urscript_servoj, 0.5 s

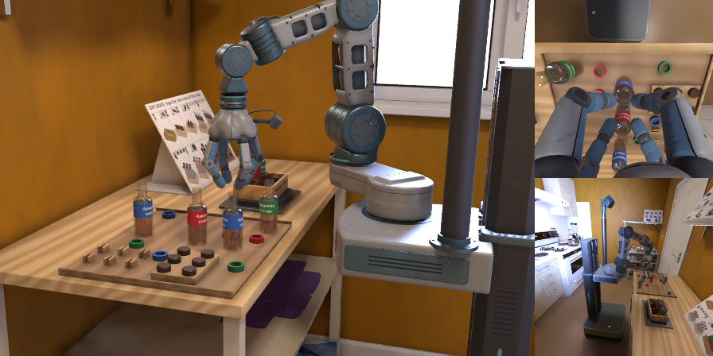R joints 42 -76 -3 123 0 60 -12, 421 52 973, 0 0 -100, 69 72 0, 37, tips 0 -28 157, 28 0 157, 0 28 157, -28 0 157. Torso joints 571. Base. Camera -69 1365 1331, 29 -93 -25, -95 -30 1
servoj([0.7292, -1.3309, -0.0548, 2.1489, -0.0005, 1.0467, -0.2068])
rq_move(196)
set_thumb([0.000, -0.028, 0.157])
set_index([0.028, 0.000, 0.157])
set_middle([0.000, 0.028, 0.157])
set_ring([-0.028, 0.000, 0.157])
set_torso([0.571])
set_base([0.000, 0.000, 0.0000])

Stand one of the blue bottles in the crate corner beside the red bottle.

servoj([0.7309, -1.3291, 0.0135, 2.2234, -0.0002, 0.9028, -0.2107])
rq_move(195)
set_base([0.000, 0.000, 0.0004])
